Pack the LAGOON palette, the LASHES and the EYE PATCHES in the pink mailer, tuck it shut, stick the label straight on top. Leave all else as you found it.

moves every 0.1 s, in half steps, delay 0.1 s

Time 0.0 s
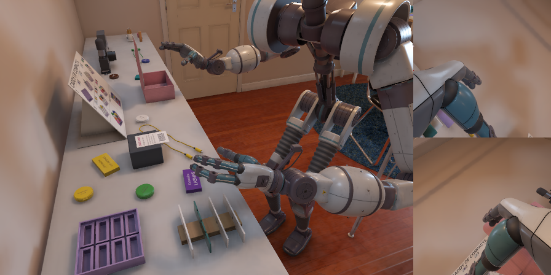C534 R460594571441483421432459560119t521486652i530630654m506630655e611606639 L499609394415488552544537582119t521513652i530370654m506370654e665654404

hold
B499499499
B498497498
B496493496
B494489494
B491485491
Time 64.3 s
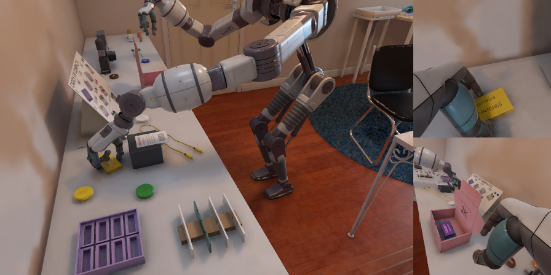C534 R417590661514594469450480416021t521529653i522587655m508554593e500615735 L405649441487598512575501566039t521488653i522412655m509446593e543571472

Lt500493500i500504500
Lt501494501i500502500
Lt501488500i501507498m500500497
Lt501483499i502512497m500501496
Lt501482498i502512497m500500496
Lm500500496
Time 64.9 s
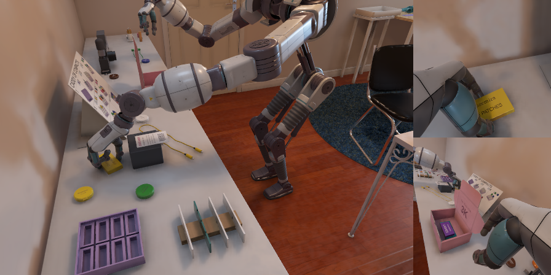C534 R417590661514594469450480416021t521529653i522587655m508554593e500615735 L405648441487598512575501566035t521487653i523415654m509446589e543571472

Lt501482499i501512498m500500496
Lm500500496
Lm500500496
hold
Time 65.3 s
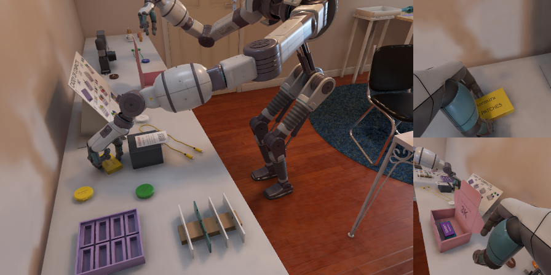C534 R417590661514594469450480416021t521529653i522587655m508554593e500615735 L405648441487598512575501566035t521486653i523415655m509446584e543571472

L500494500m500500496
L502466505
L506432522499502502500
L516410541m500498498e537450471
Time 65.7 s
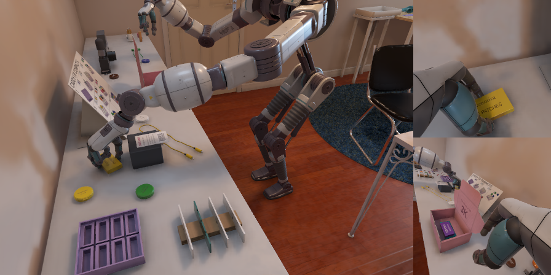C534 R417591661514594469450480416021t521529653i522587655m508554593e499615735 L405644441487598512575502566034t521484653i522414655m509446580e546568470

L524410559500502500500e540448470
L528416573500502500500e536454472
L530430581501504498500e536462477
L531438587501506498500e534466480
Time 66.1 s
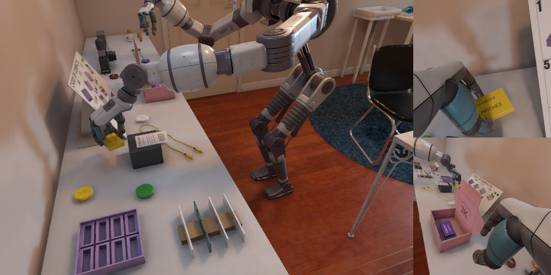C534 R417590661514594469450480416021t521529653i522587655m508554593e500615735 L410626455486598511576504565035t521484653i522414655m509444578e555558464

L536446591501506498500e530472483
L540452596502506497500e527478485
L541458599502506497500e519476490
L540466601502508497500
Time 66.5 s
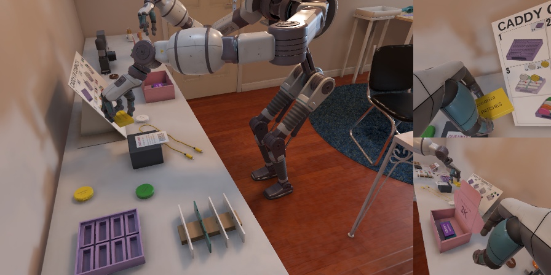C534 R417591661514594469450480416021t521529653i522587655m508554593e499615735 L417616471486598511578504562035t521484653i522414655m509444578e559554461

L539470602501508498500
L542484604502508497500
L542488604502510497500e506490497
L542492604502512497500e500488500
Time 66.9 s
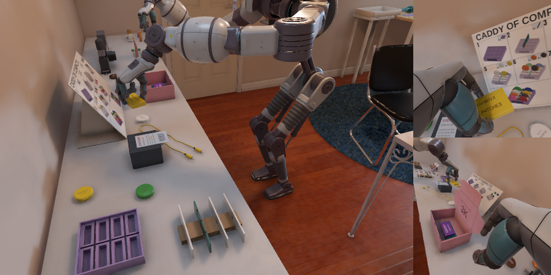C534 R417591661514594469450480416021t521529653i522587655m508554593e500615735 L426610495488599512582503558035t521484653i522414655m509444578e563551459

L543500607502512497500e494494503
L540504608502512497500e487498507
L537512608502512497500e481500510
L534516607501512498500e474504513
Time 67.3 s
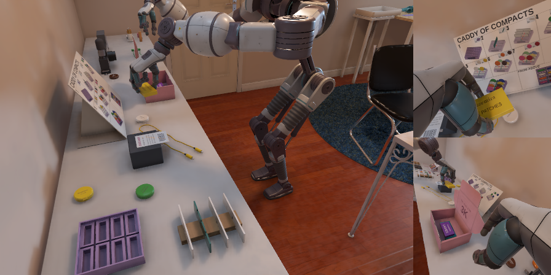C534 R417590661514594469450480416021t521529653i522587655m508554593e500615735 L435610517490599513586502551035t521484653i522414655m509444578e561550460

L531522607501512498500e472508514
L530526606501512498500e464510519
L525526606501512498500e460510521
L520530608501514498500e452512528
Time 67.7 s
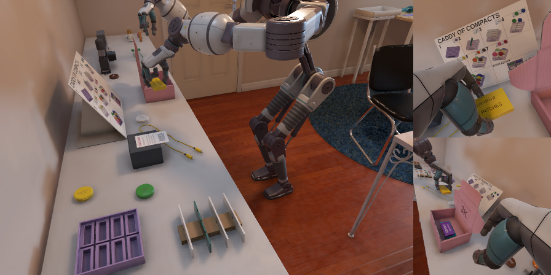C534 R417590661514594469450480416021t521529653i522587655m508554593e500615735 L441614540491599514590502544035t521484653i522414655m509444578e554552464

L512530608501514498500e443514536
L505528609501512498500e437514542
L498524609503510499500e434514548
L491520610503510499500e429512556
